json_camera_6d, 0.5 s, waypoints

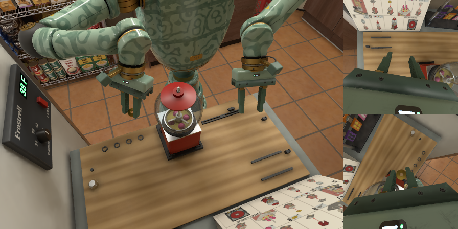R -119 -10 613, -13 79 60, -89 -35 28, 27. L 240 -19 638, 7 92 37, -100 8 -1, 46. Base. Camera 792, -4 -55 -84
{"right": {"position": [-0.119, -0.010, 0.613], "rotation": [-0.432, 0.496, -0.753, -0.893, -0.352, 0.280], "gripper": 0.027}, "left": {"position": [0.240, -0.019, 0.638], "rotation": [0.039, 0.372, -0.927, -0.997, 0.082, -0.010], "gripper": 0.046}, "base": [0.000, 0.000, 0.000]}

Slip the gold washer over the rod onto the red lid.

{"right": {"position": [-0.045, -0.075, 0.576], "rotation": [0.166, 0.553, -0.817, -0.979, 0.192, -0.069], "gripper": 0.001}, "left": {"position": [0.240, -0.019, 0.638], "rotation": [0.040, 0.372, -0.927, -0.997, 0.082, -0.010], "gripper": 0.046}, "base": [0.000, 0.000, 0.000]}
